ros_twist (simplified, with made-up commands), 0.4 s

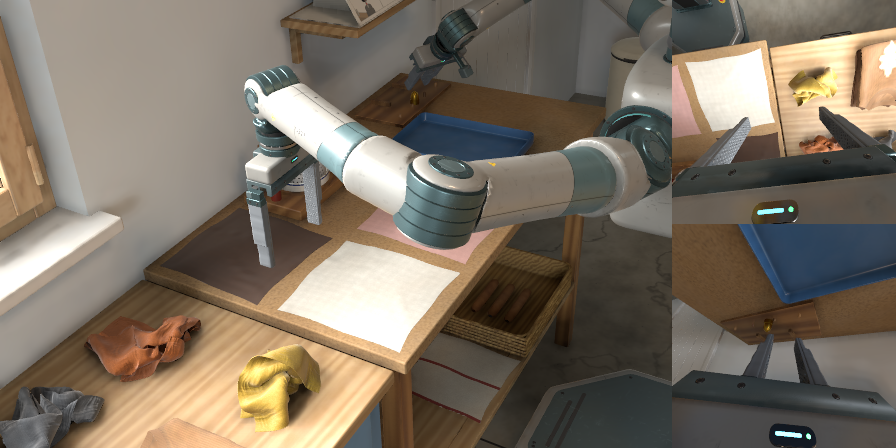R 750 -345 115, 59 -33 -74, 49 87 0, 39. L 529 533 227, 0 0 -100, 0 100 0, 128. Base. Camera -192 1446 990, 48 -69 -54, -85 -53 -7

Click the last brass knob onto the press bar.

right_twist: {linear: {x: 0.081, y: -0.118, z: -0.105}, angular: {x: -0.01, y: 0.00, z: -0.12}}
right_gripper: {position: 0.039}
left_twist: {linear: {x: 0.000, y: -0.001, z: 0.000}, angular: {x: 0.00, y: 0.00, z: 0.00}}
left_gripper: {position: 0.128}
cmd_vel: {linear: {x: 0.000, y: 0.000}, angular: {z: 0.000}}
